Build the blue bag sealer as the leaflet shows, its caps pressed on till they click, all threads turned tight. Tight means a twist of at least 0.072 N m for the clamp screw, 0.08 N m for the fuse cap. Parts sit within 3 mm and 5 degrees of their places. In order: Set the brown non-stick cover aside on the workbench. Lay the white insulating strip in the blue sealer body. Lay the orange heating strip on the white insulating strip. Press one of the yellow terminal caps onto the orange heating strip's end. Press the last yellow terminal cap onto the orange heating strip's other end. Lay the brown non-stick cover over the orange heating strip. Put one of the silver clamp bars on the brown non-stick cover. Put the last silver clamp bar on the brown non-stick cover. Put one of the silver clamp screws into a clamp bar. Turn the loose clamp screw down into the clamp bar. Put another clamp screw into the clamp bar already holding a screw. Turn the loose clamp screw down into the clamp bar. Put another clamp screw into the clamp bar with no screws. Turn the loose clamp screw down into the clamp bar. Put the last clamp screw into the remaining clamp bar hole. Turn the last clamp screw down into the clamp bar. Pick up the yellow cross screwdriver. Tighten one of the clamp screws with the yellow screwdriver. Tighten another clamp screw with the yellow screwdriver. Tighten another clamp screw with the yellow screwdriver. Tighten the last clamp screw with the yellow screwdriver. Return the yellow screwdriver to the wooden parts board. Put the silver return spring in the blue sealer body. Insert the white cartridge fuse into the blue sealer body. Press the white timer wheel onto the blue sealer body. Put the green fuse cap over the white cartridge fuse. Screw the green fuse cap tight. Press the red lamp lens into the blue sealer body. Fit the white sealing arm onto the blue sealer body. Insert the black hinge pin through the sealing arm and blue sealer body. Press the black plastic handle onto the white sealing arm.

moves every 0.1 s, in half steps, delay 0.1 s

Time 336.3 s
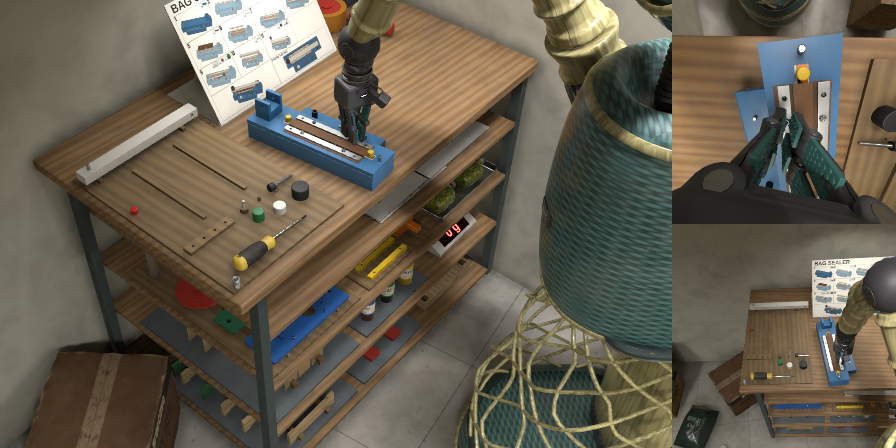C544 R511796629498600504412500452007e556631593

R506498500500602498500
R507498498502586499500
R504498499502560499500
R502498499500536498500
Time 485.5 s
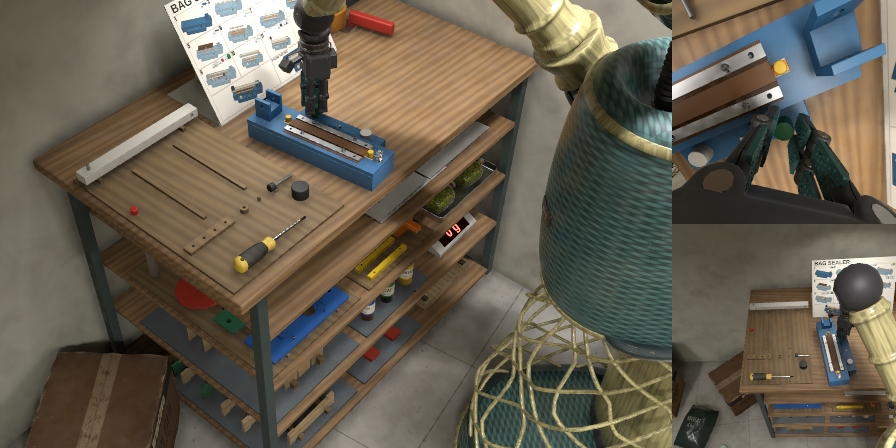C544 R488796655499600500478500597023e537646596

R502498500500536498500
R502498500502518500500
hold
hold
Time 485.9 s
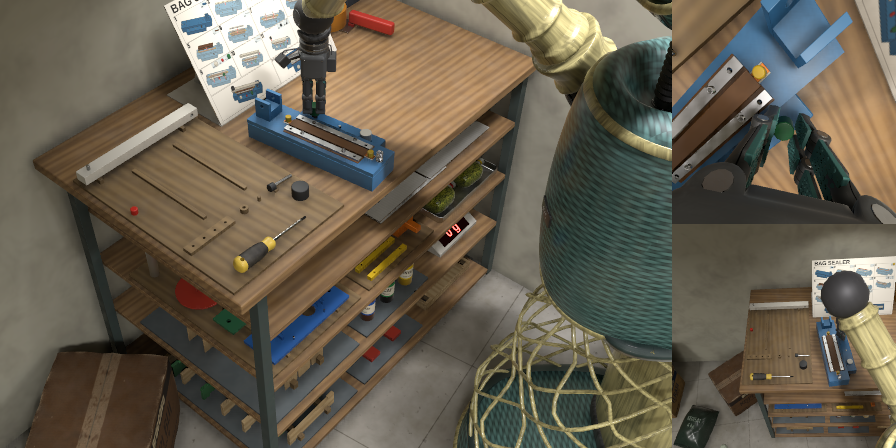C544 R488797655500600501502499600023e534649588

R500498500500500498510
R500498500500500498508
hold
hold
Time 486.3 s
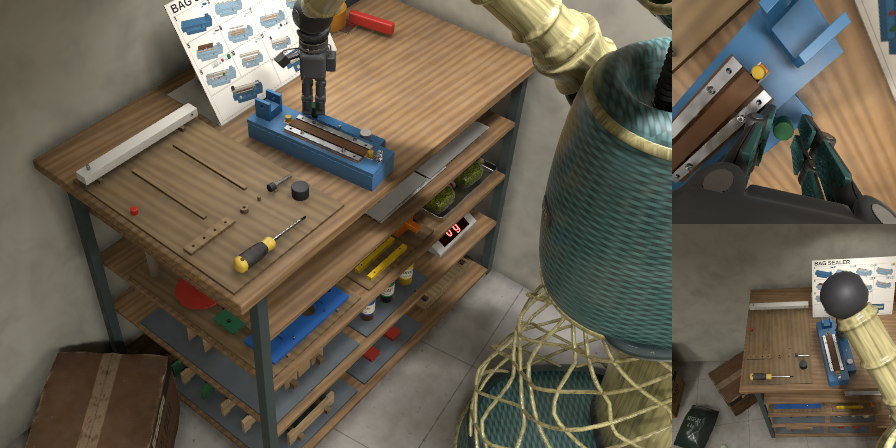C544 R488796655501600501502499600031e534650588

R500500500500498500500
R500500500500488500500
R500500498500474500500
R502500499500450500500
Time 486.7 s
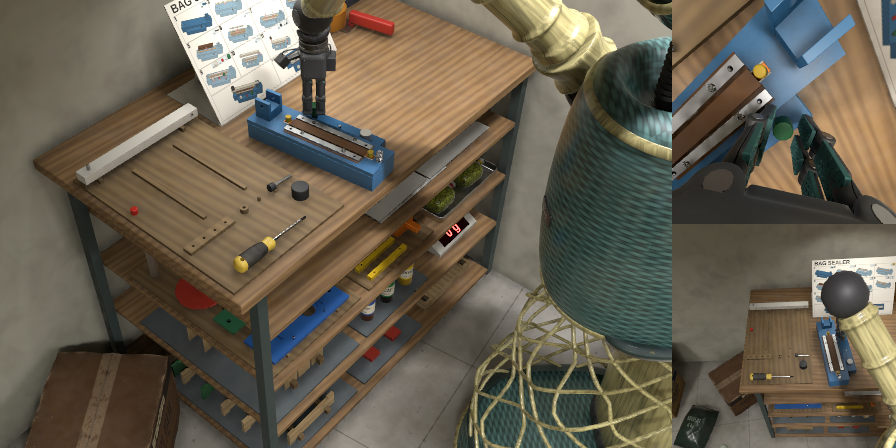C544 R488796656501600501496499600031e534649588

R502500500500428500500
R500498500500408500500e535468575
R500498500500396500500
R500498500500390500500
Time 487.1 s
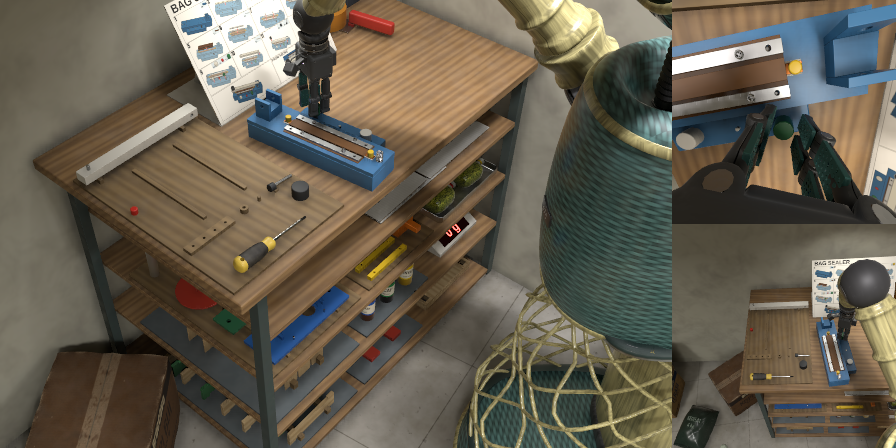C544 R488796655500600501442499581031e539645599

R500500498500388500500
R500500498500388500500
R500500498500388500500
R500498500500388500500
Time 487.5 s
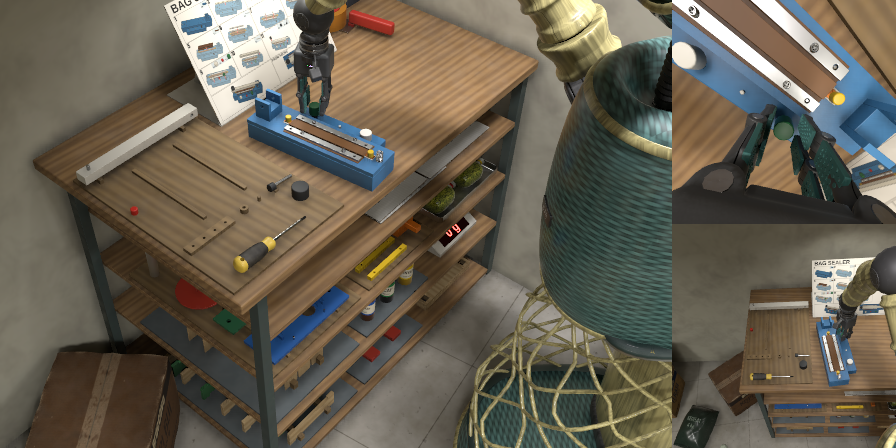C544 R488796656500600501401500511031e547640617

R500498500500390500500
R500498500500390500500e539502582
R500500498500388500500
R500500500500388500500
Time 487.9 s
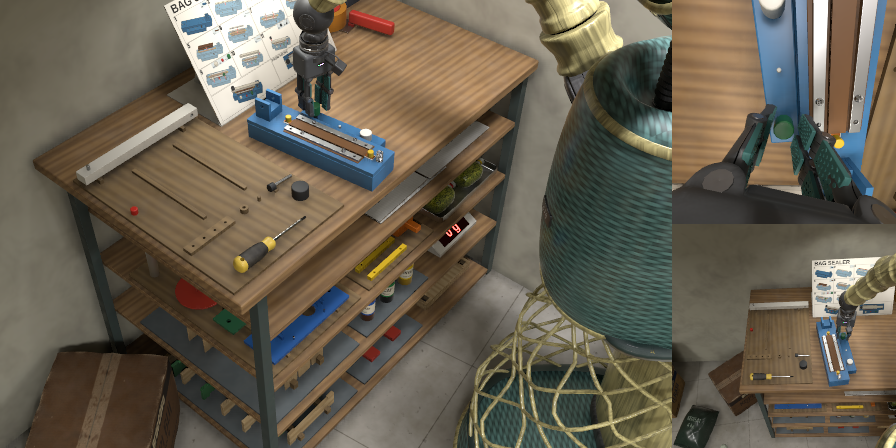C544 R488796656500600500432500426031e557640638

R500500500500388500500
R500498500502390500500
R502498499502390500500e539524582
R500500498500388500500
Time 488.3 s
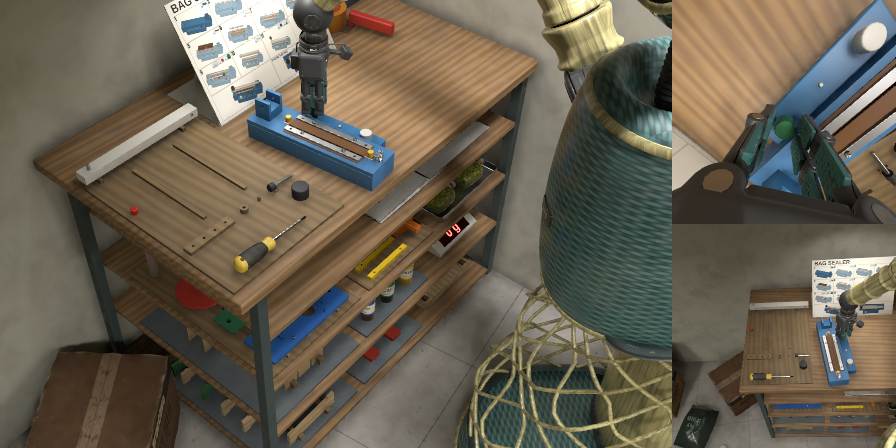C544 R488796656499600501498501400031e562642650

R500500500500388500500
R500500500500388500500
R500500498502388500500
R500498498502390500500
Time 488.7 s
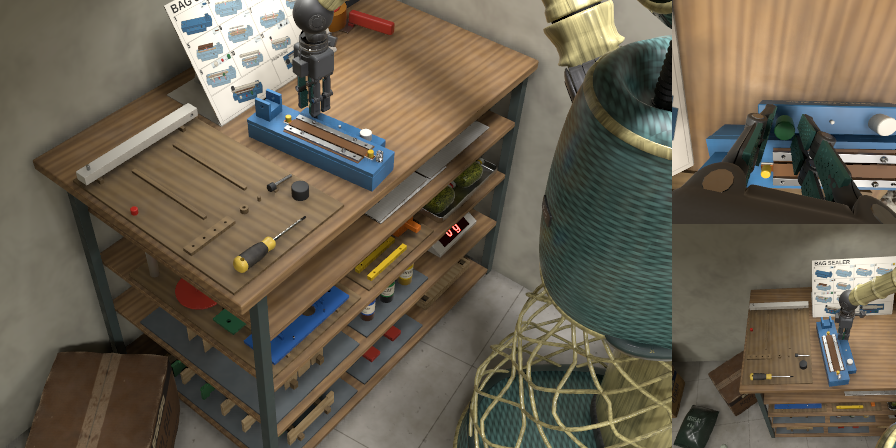C544 R488796656499600501573501432031e570650669

R500498498500392498500e532552570
R500500500500402498500
R500502500500416500500
R500500498500440500500
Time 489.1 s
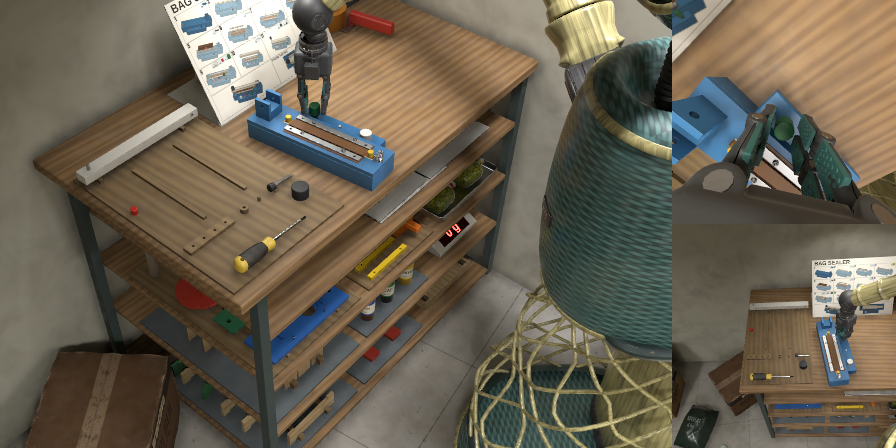C544 R488796657499600502600500509031e578662685

R501498496500464500500
R500498498500484500500
R500498500500494500500
hold
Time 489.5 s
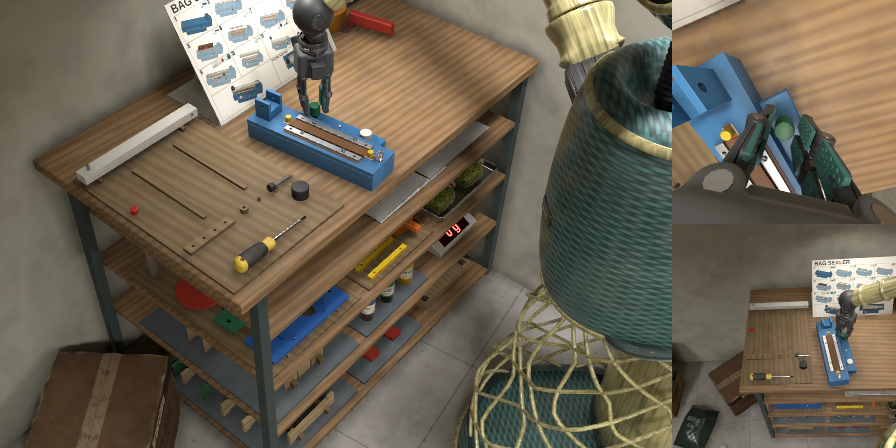C544 R488795657500600502597500526031e579664687

R500500498
hold
hold
R500498498500500500486
hold
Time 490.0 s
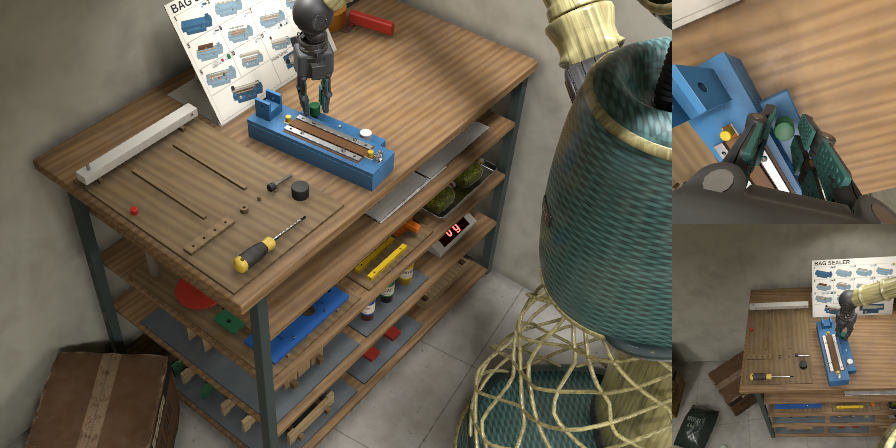C544 R488796657500600501597500526031e579664687

hold
hold
hold
R500500500500500500494
R500500500500506500500
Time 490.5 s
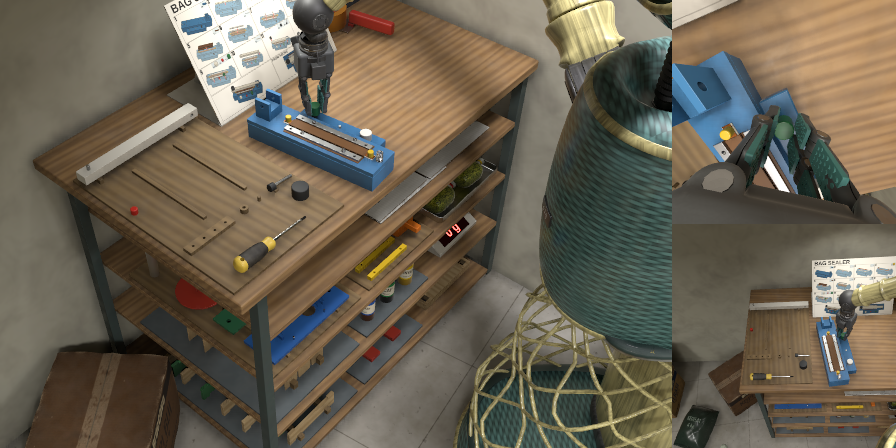C544 R488795656500600501597500526022e579664687

R500500500500518500500e497494495
R500500500500538500500
R500500500500560500500e487472470
R498500500500582500500
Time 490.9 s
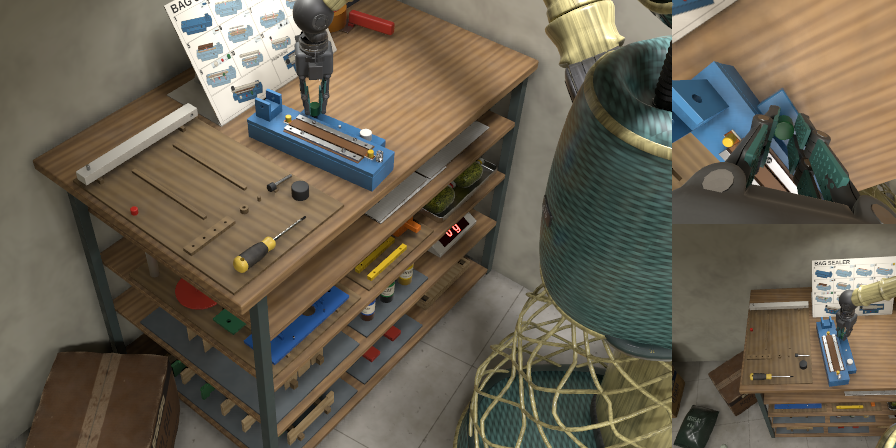C544 R488795656500600501600500506022e578662686

R498500500502600500500e474454442
R500500500502610500500
R500500500500614500500
R500500500500614500500
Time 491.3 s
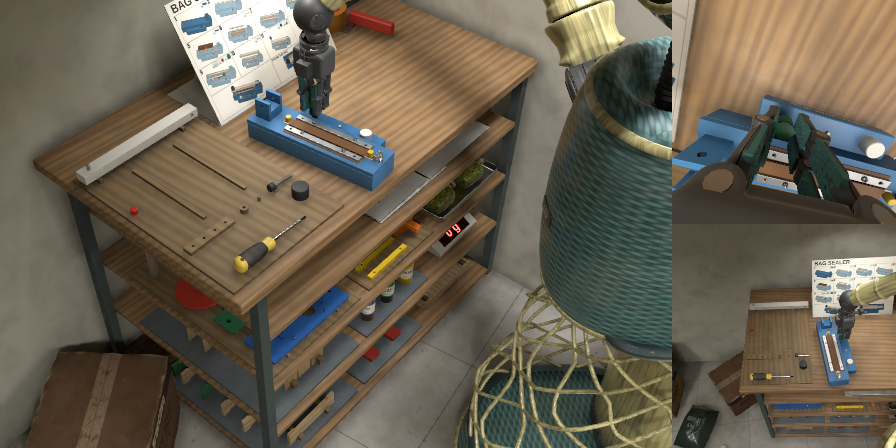C544 R488796656499600500578501437022e573654675

R500500500500612498500e459458417
R500500500500612498500
R500500500500612498500e460470415
R500500500500612498500
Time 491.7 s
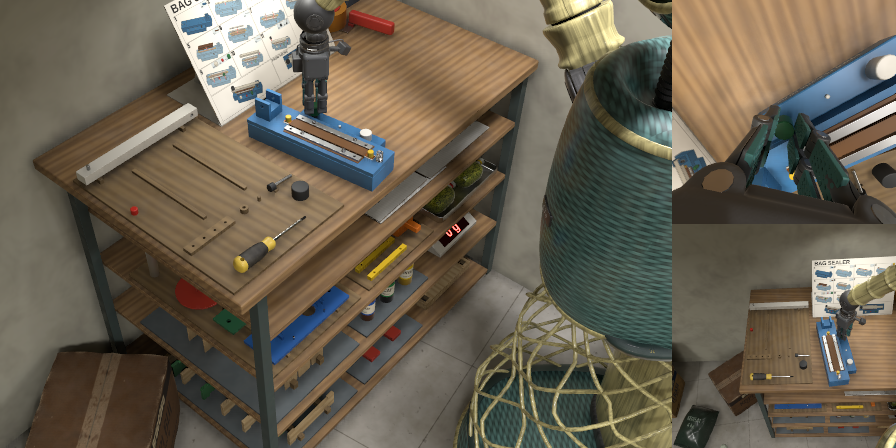C544 R488796656499600500505500400022e565645658

R500500500500612498500
R500500500500612498500e461484418
R500500500500612498500
R500500500500612500500
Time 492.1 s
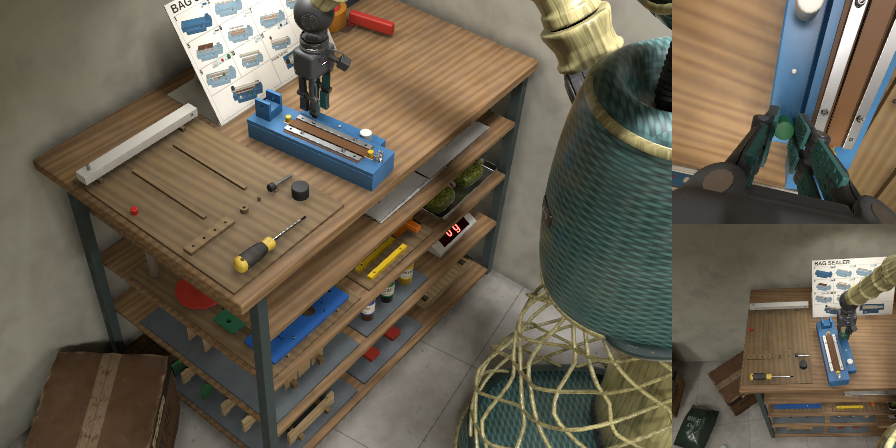C544 R488796656499600500422499437022e556640636

R500500500502612499500
R500500500502612499500e461500418
R500500500500612498500
R500500500500612500500
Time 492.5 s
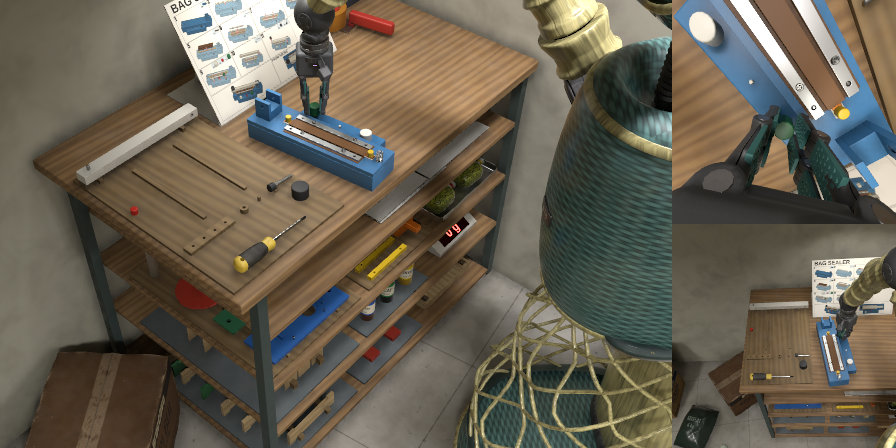C544 R488796656499600500400499505022e550640624

R500500500500612500500
R500500500500612498500
R500500500500614498500
R500500500502608500500
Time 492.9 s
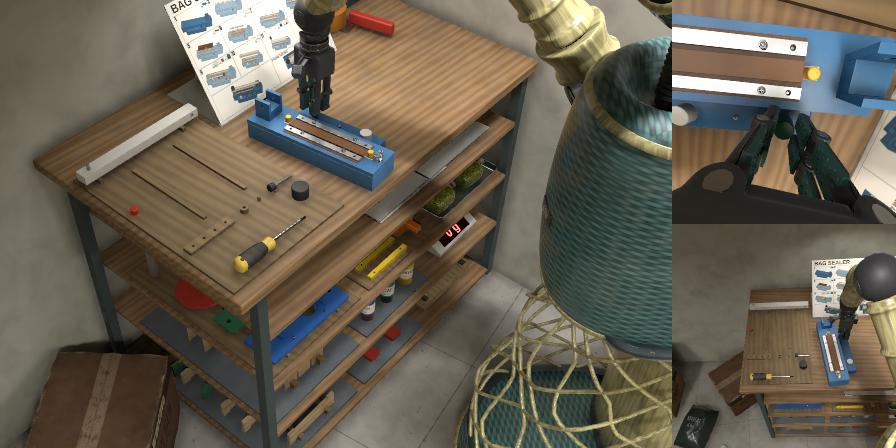C544 R489796655500600500445500583023e540644602

R500500500502594500500
R500500500500574500504
R500502502500550500500
R500502502500528500500
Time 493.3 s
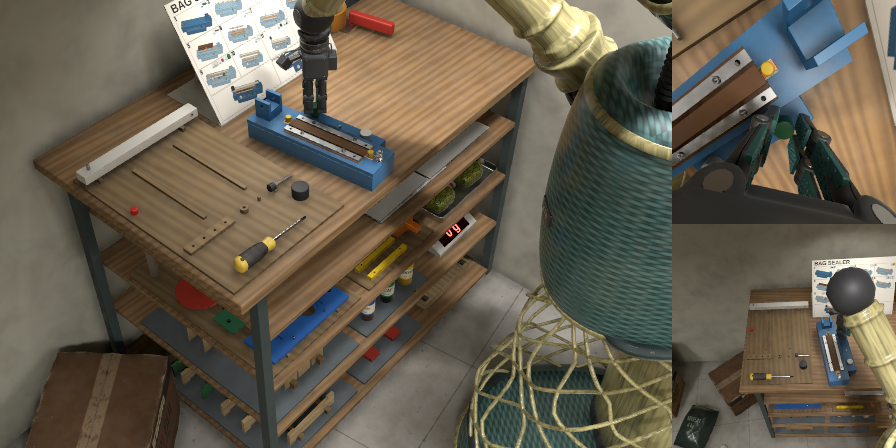C544 R489796655500600500493500600024e536648592

hold
R500502502502502500500
hold
hold
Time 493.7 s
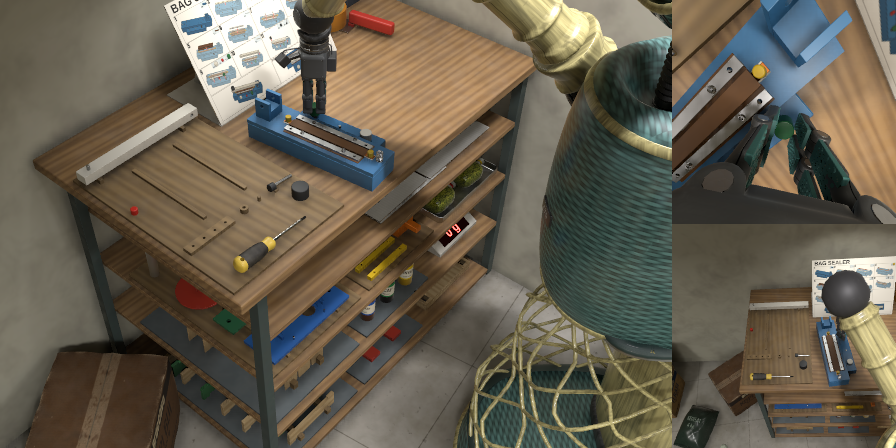C544 R489796655500600500502500600023e534649589

hold
hold
R500502500500500500510
R500502500500498500508
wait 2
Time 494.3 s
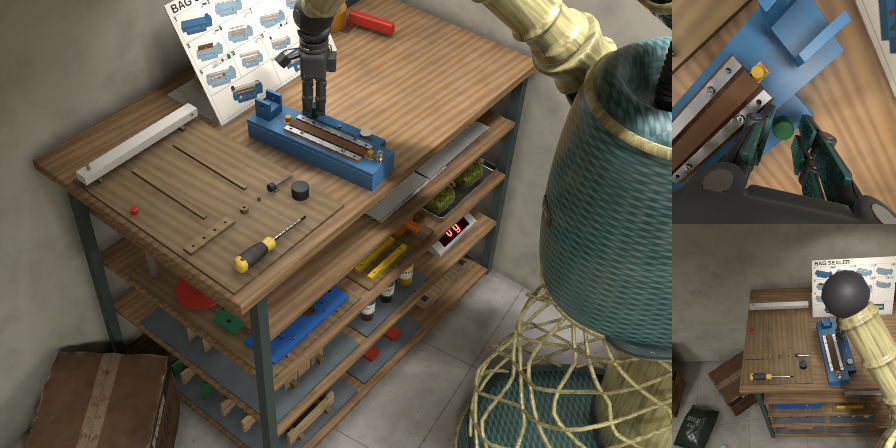C544 R488797655500600500502500600032e534649589

R500498498502494500500
R500498500500482500500
R500500500500460500500
R502500500500434500500
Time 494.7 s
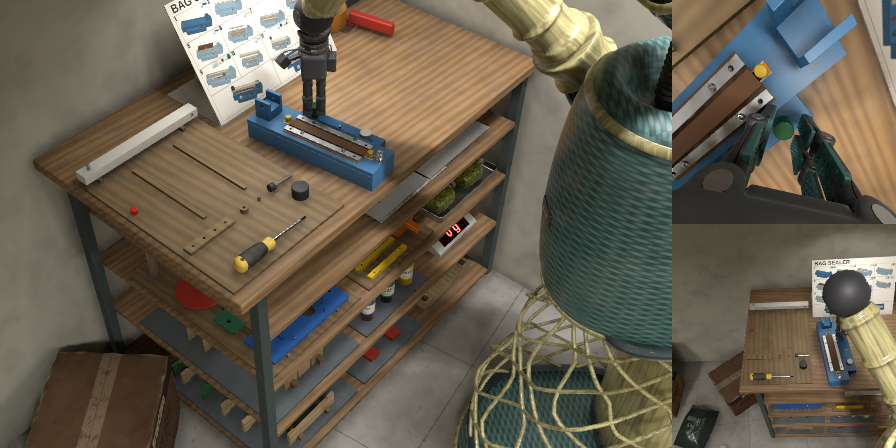C544 R488797655500600501495499600031e535649590

R502498500500412500500e532472568
R500498500500396500500
R500498498500386498500
R500498498500384498500e540480586
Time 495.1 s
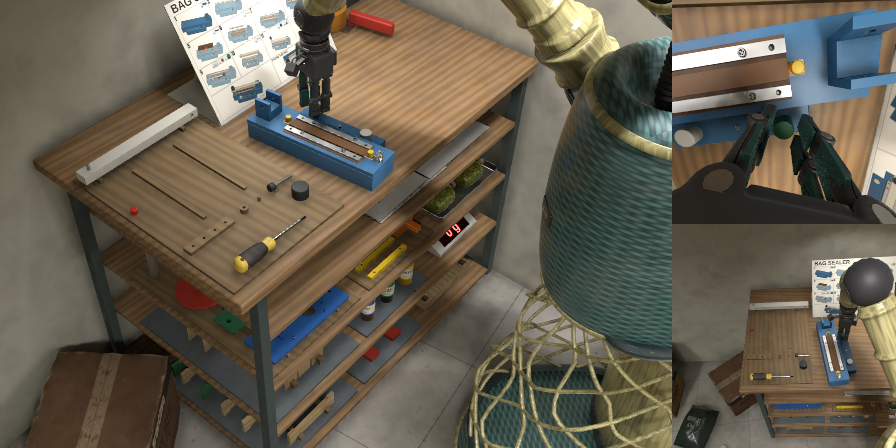C544 R489796656500600500431500572031e542642607

R499498498500390500500
R500498500498402500500
R500498500498422500500
R500500500500448500500
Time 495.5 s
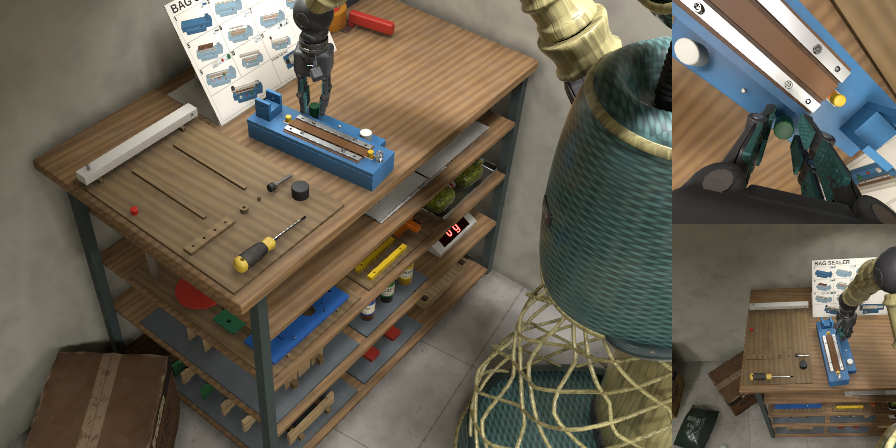C544 R488796656501600500400500510031e548640620

R500498498500474500500
R500498498500490500500
hold
hold
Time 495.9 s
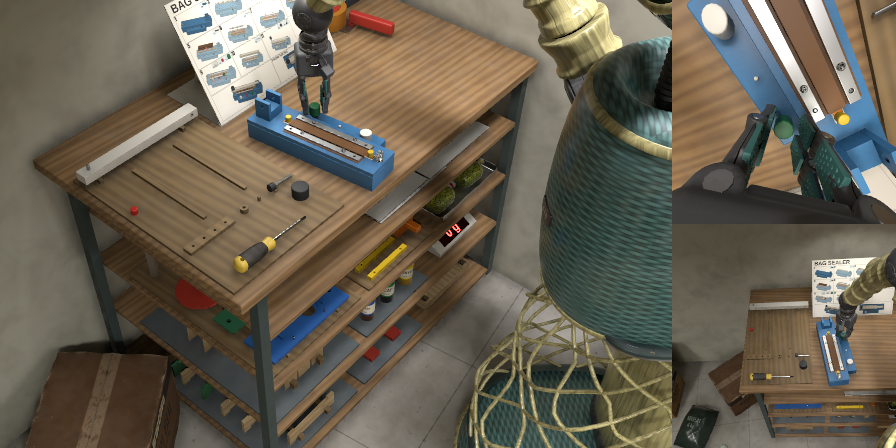C544 R488796656501600500401501484031e551640625

R502500500500502500487
hold
hold
hold
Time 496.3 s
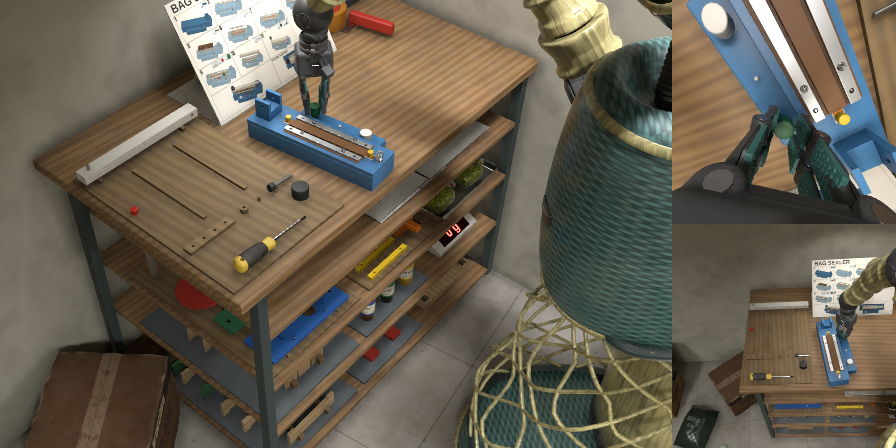C544 R488796656501600500401501484022e551640625

R500500500500502500500
R500500500500512500494
R500500500500528500500
R500500500500556500500
R500500500500582500500
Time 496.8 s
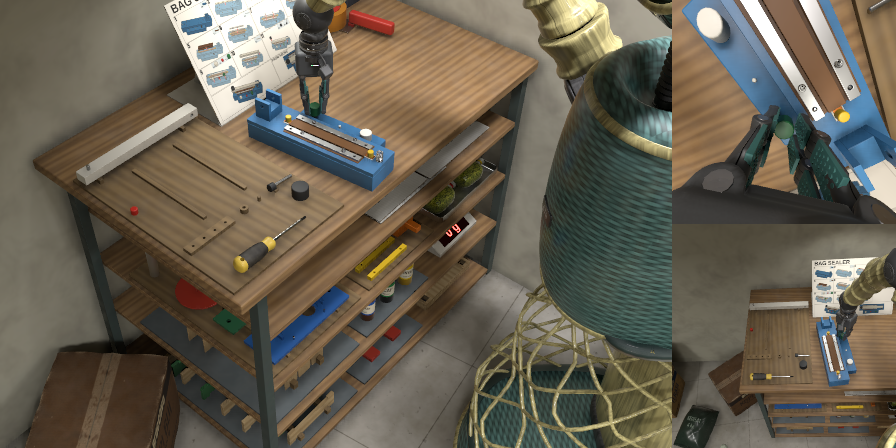C544 R488796656500600500400500497023e549640622

R500500498502602499500
R500500498502612499500
R500500500500618500500
R500500500500618500500e462524420
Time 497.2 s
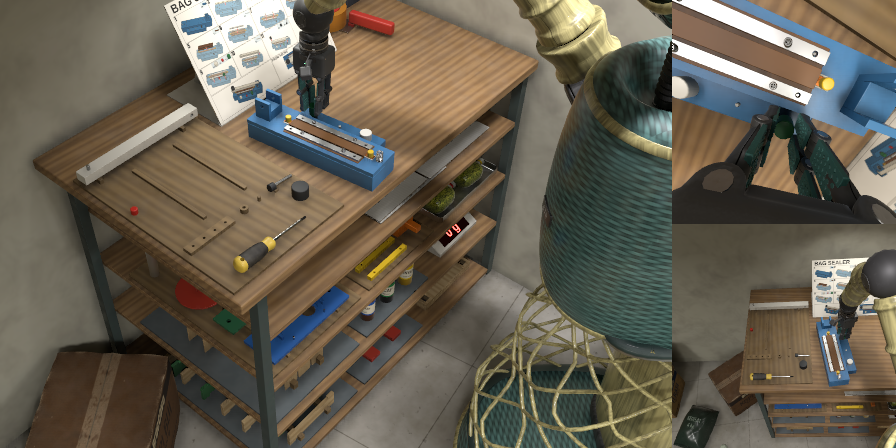C544 R489796655500600500425500566024e542643605

R500500500500608500500
R500500500502592499500
R500500500502566500500
R500502500502542500500
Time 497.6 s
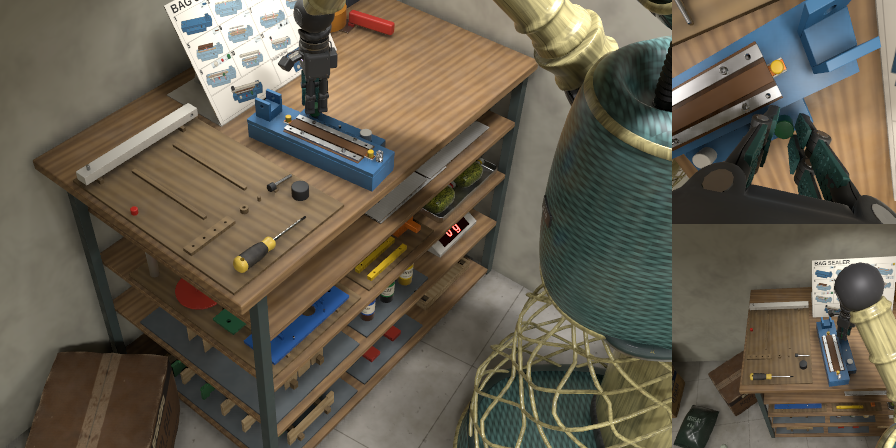C544 R489796655500600500482500598023e537647594

R500502500500522500500
hold
hold
R500500500500500500510
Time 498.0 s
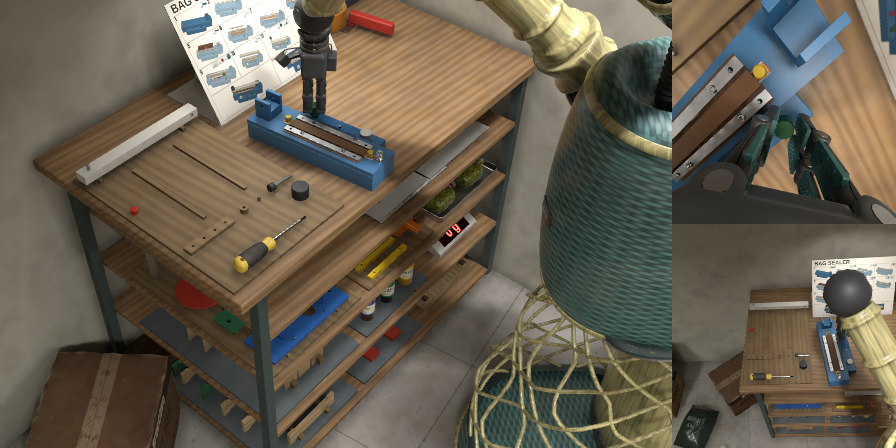C544 R489796655500600500502500600023e535649589

R500500500500500500508
hold
hold
R500500498500496500500
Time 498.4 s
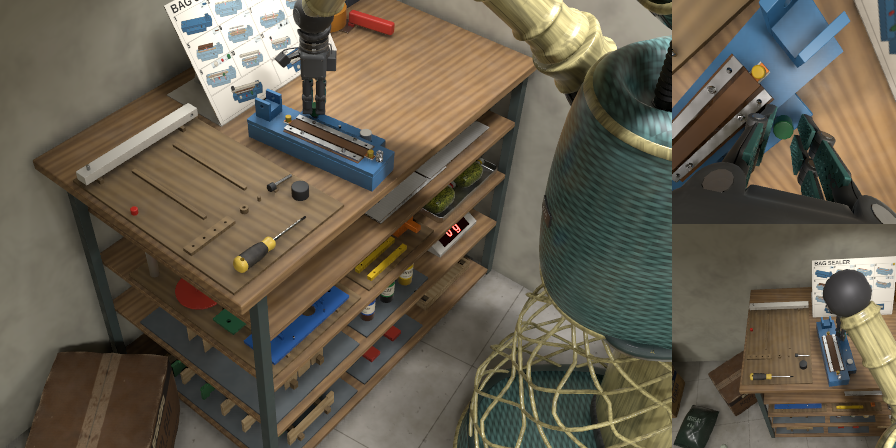C544 R489796655500600500502500600031e535649589

R500500498500486500500
R500500500500474500500
R500500500500448500500
R500498500500422500500
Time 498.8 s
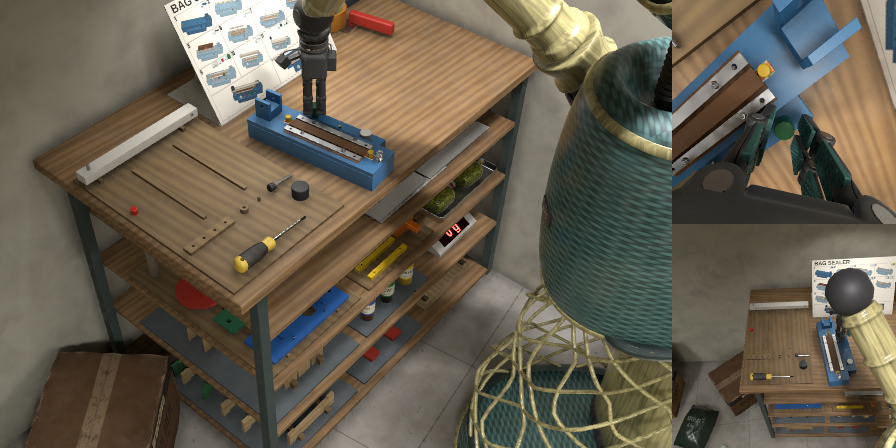C544 R489796655500600500492500600031e535648591

R500498500500402500500
R502500500500390500500
R500500500500384500500
R500498500500386498500
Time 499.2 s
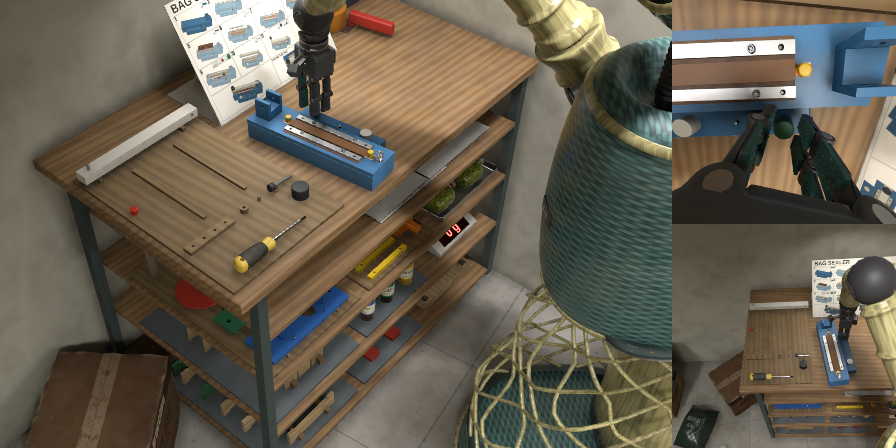C544 R489796656500600500430500572031e542643605

R500498498500396498500
R500498498500410500500
R500498498498436500500e524496553
R500500500498462500500
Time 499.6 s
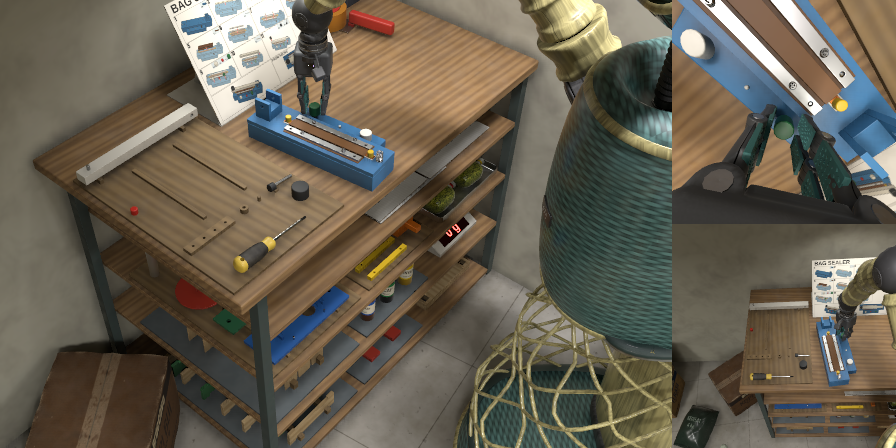C544 R488796655501600501400501502031e548640620

R498500500500482500500
hold
hold
hold
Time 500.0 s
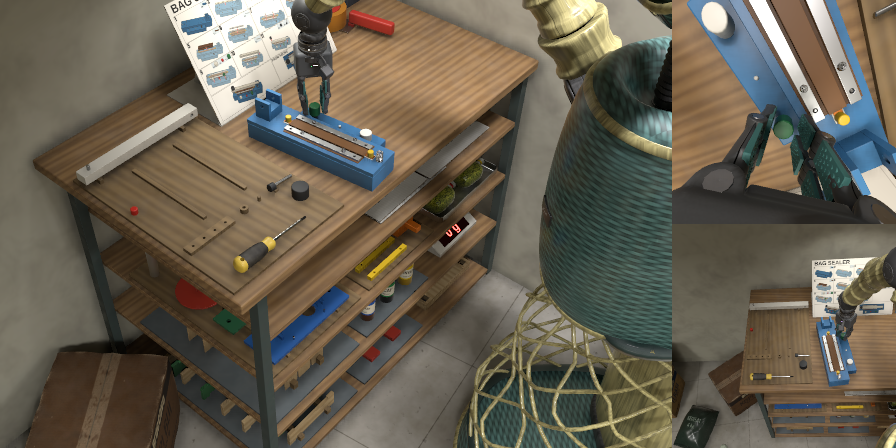C544 R488796656501600500401501484031e550640624

R502500500500500500487
hold
hold
hold
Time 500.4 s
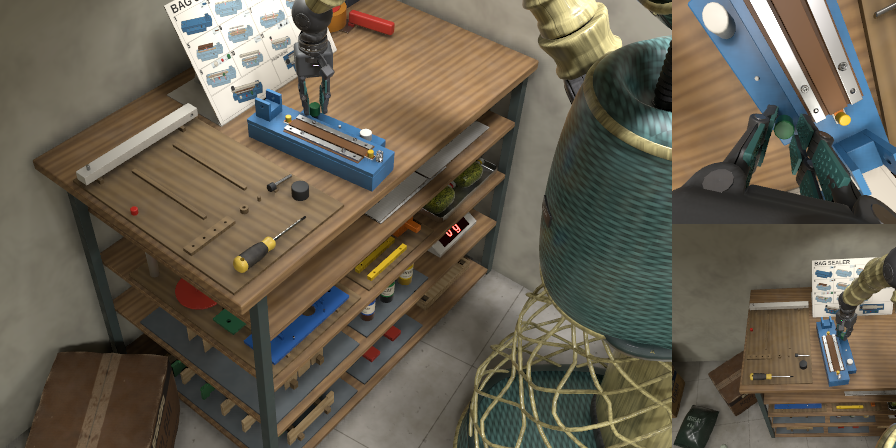C544 R488796656501600500401501484023e550640624

R500498500500504500500
R500498498500514500494
R500498500500528500500
R500498500500554500500
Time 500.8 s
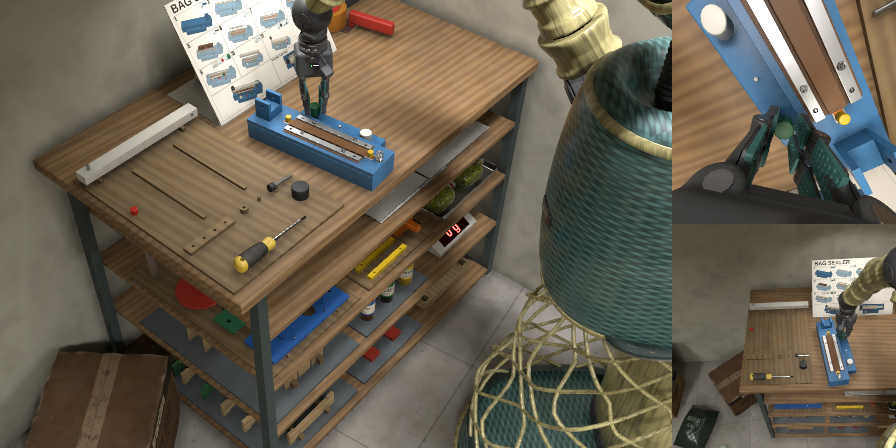C544 R488796656501600500401501487023e550640624

R500498498500580500500
R500500498502602500500
R500500498502614499500
R500500498500618498500e461520418
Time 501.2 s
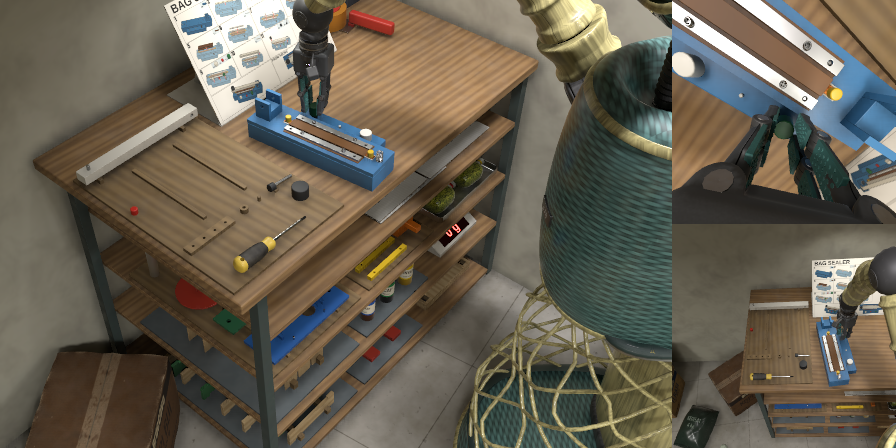C544 R488796656501600500408501539023e545641614

R500500500500616500500
R500500500500608500500
R500500500502592500500
R500500500502566500500
